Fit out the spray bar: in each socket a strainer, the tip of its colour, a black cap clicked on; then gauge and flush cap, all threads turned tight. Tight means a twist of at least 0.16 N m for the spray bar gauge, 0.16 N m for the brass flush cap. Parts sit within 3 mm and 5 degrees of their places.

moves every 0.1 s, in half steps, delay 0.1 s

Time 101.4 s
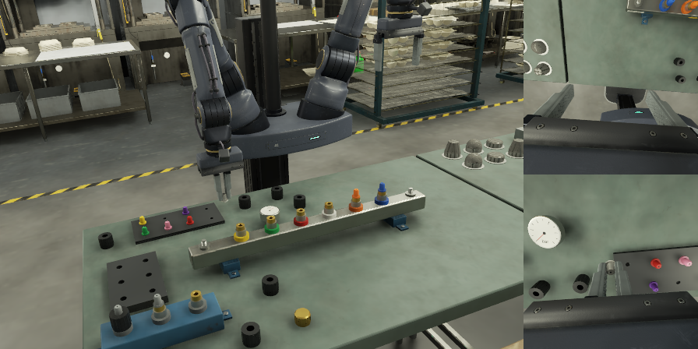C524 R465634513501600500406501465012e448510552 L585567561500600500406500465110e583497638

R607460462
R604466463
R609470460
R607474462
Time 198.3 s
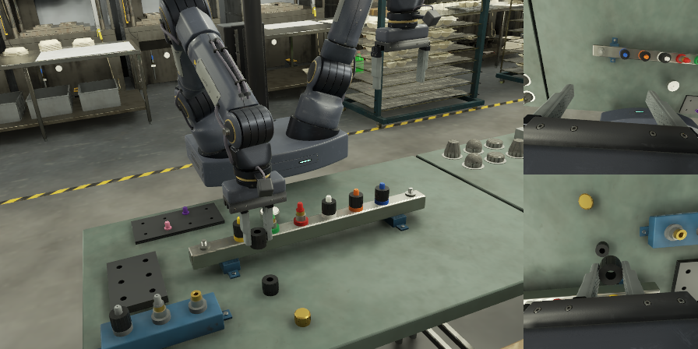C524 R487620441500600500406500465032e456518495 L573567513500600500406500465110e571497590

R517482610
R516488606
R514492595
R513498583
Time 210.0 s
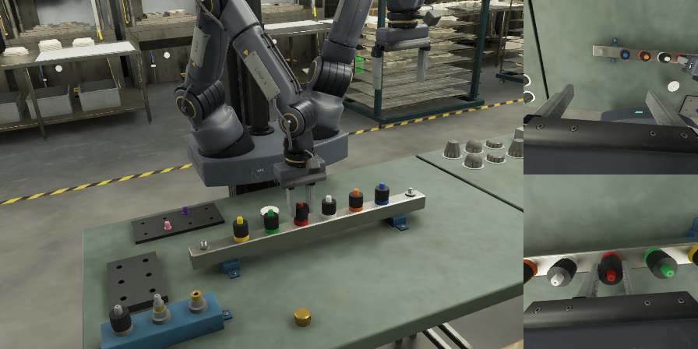C524 R511633483500600499406500465033e473511509 L573567513500600500406500465110e571497590

R500518502
R498522500
R498524500
hold
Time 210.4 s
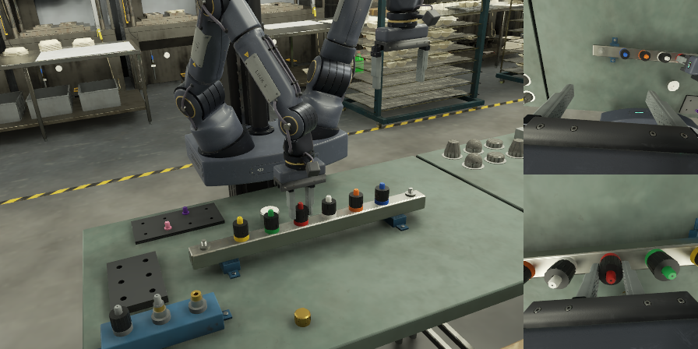C524 R511634483500600499406500465033e474511508 L572567513500600500406500465110e571497590

hold
hold
R498512502
R498504502
R498498502
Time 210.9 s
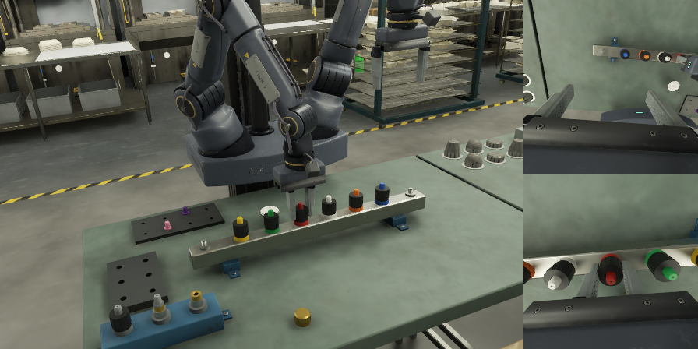C524 R511634483500600499406500465033e474512508 L573567513500600500406500465110e571497590

R498494502
hold
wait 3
R498498502500500500500
hold
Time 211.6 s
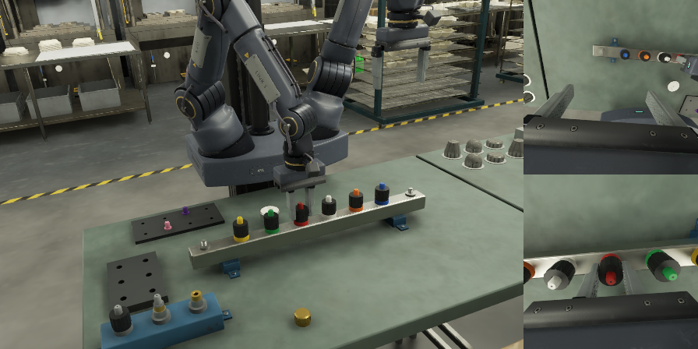C524 R511634483501600499406500465033e474511508 L573567513500600500406500465110e571497590

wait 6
R498498502500500500517
R498496502 L496500501500500500462
R498480502 L482506500
R498460502500500500507 L463512500
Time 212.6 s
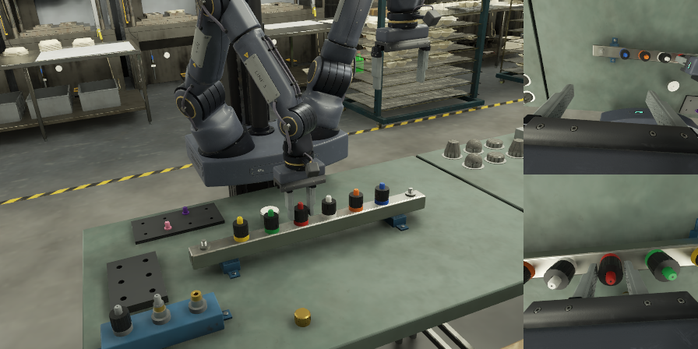C524 R511634483501600499406500465040e474511508 L573567513500600500406500465110e571497590

R498438502 L438522501
R487426501500502500500 L420530501
R459428499500504500500 L406540500
R427440498500506500500 L398546498
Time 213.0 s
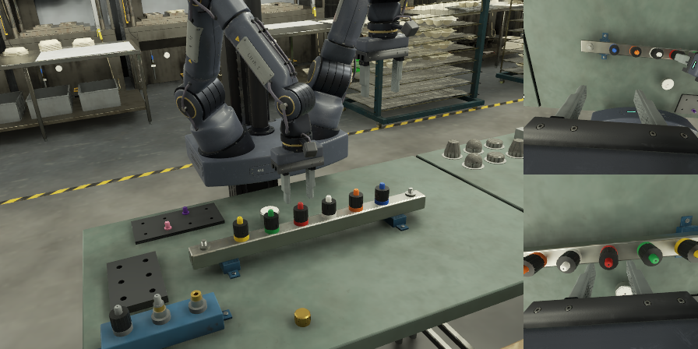C524 R509621483501600499406500466047e467506513 L559573513500600500406500465072e570497589

R406456498502506500500 L398548498
R400466497502508500500 L398550498
R394472497500510500500 L398556500
R394478497500510500500 L400560499
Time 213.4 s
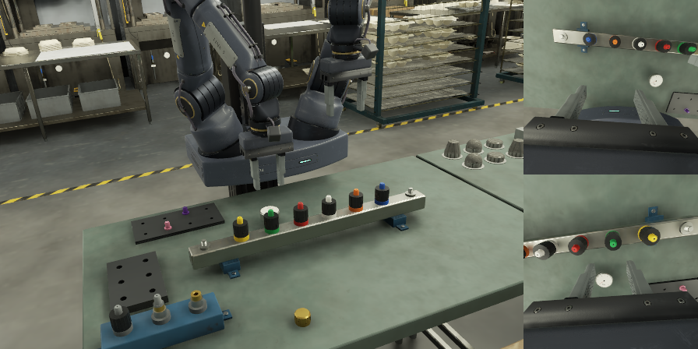C524 R490612482501600500404501471047e451500520 L539583512500600500406500465072e568497580

R394482497500510502500 L404562499
R398484498500508502500 L406564500
R406484498500508500500 L412566499
R416488498500506500500 L414570500
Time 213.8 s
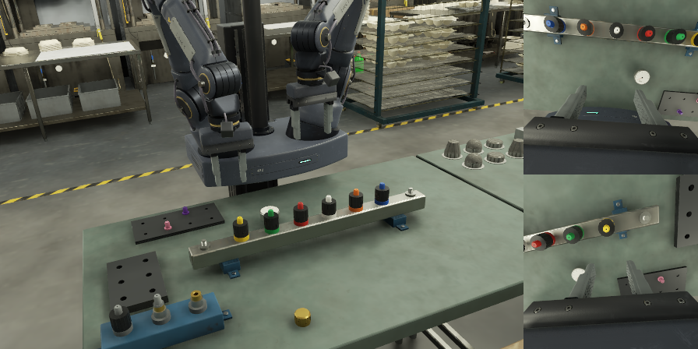C524 R469609481501600499403501477047e437497528 L519596511500600501406501465072e561498566

R431490499500504502500 L416578500
R447494501500502502500 L424580500
R463494502 L433586500
R473496500500502500500 L441590499
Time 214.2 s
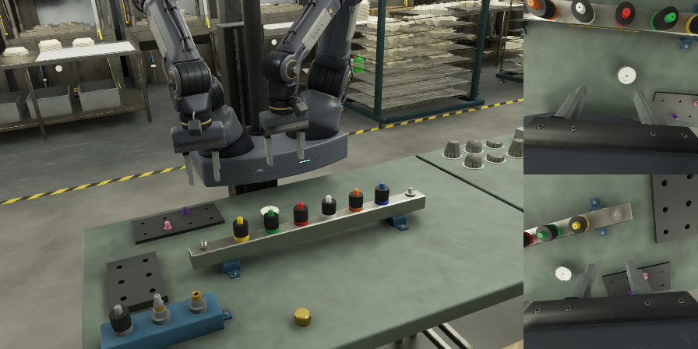C524 R457607481501600499402501479047e429497533 L504610511501600501406501465072e549502551

R487498501 L452590502
L465582501
L479570502
L489556502
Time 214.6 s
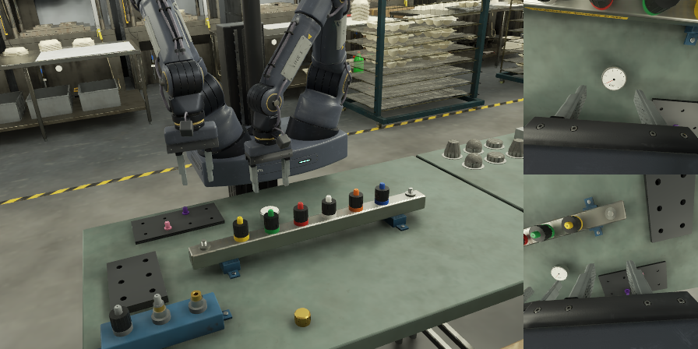C524 R453607481501600499402501480047e428497535 L493631511500600501406501465072e535510539

L495540503
L500526502
L502512502
hold
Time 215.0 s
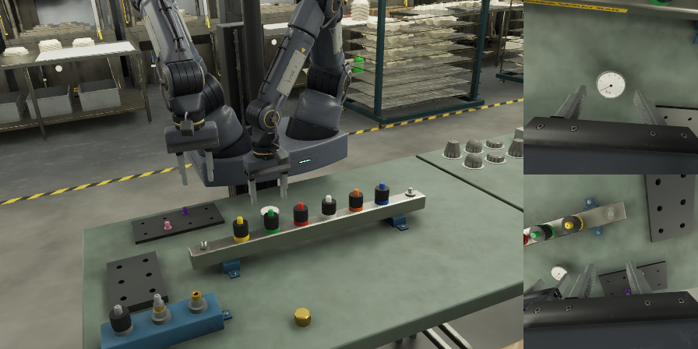C524 R453607481501600499402501480047e428497535 L492638511500600500406500465072e530515534

L502500502
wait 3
L502498502
R503498503 L501496504
hold
hold
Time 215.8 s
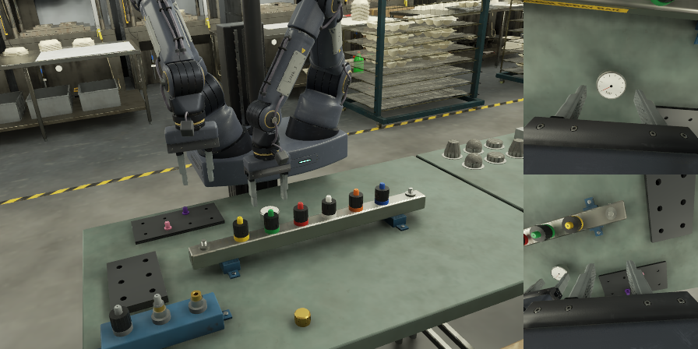C524 R453607481501600499402501480047e428497535 L492639511500600500406500465072e529515534

hold
L502516500
L502534500
L500544502
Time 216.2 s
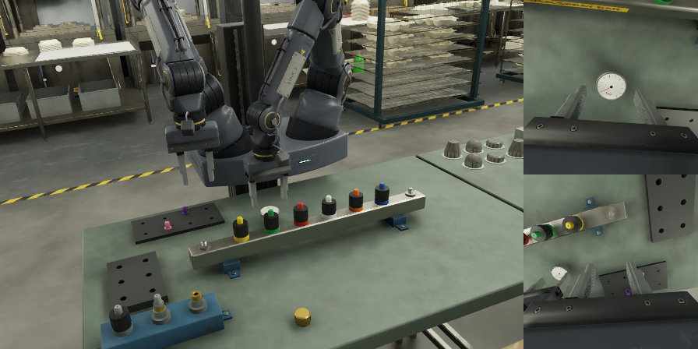C524 R453607481501600499402501480047e428497534 L492641511500600500406500465072e529515534

L500542502
L500530502
L502520502498500500470
hold
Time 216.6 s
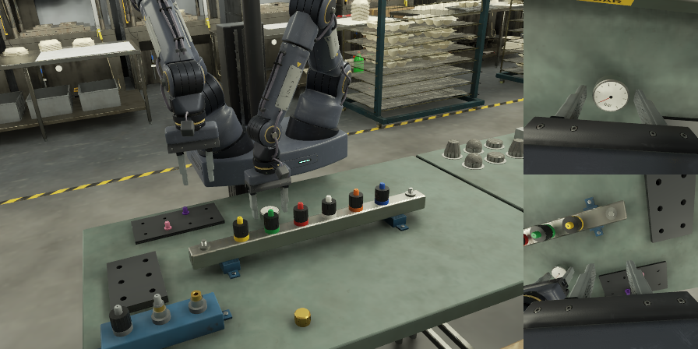C524 R453607481501600499402501480047e428497534 L492648511500600500406500465072e525520530

hold
hold
hold
hold
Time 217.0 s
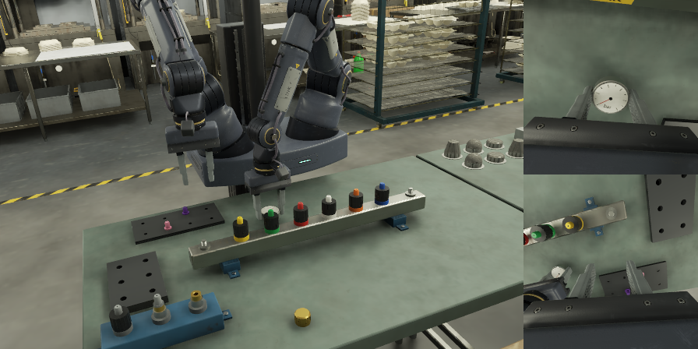C524 R453607481501600499402501480047e428497535 L492649511500600500406500465052e523521530

R502498500 L502496502
R513502488 L502482502500496502500e518492502
R526506473 L504464501500490502500
R543510454500498500500 L514440501500478500500
R557514437500496500500 L526422502500466500500
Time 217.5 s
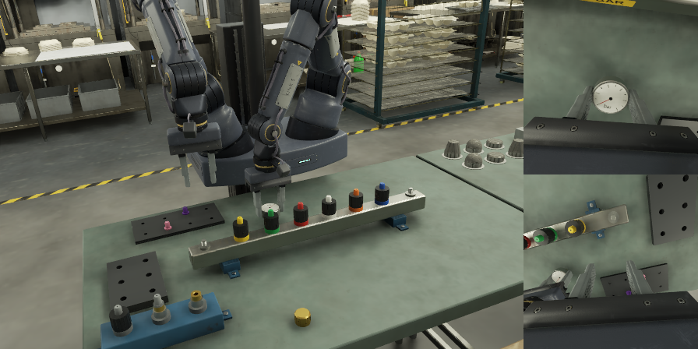C524 R456608478501600499402501480047e430497531 L492646511500600500407500463052e526519531

R567520427500494500500 L549418502500452500500
R573524418500494500500 L571420503500440500500
R576528414500494500500 L587430503500428500500
R574528416498494500500 L593442504500424500500
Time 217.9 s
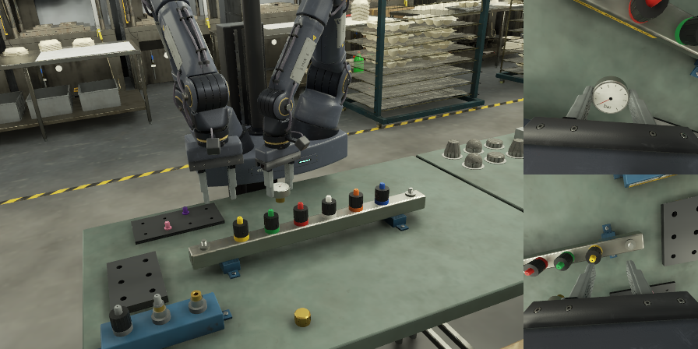C524 R467611465501600500403501477047e442502516 L499632511500600499420499439052e536508542

R574532414498492500500 L600452503502416500500
R574532416498492500500 L604460502502414500500
R574536416498492500500 L608468501500410498500
R573538418498494500500 L608472503500412498500e540486543
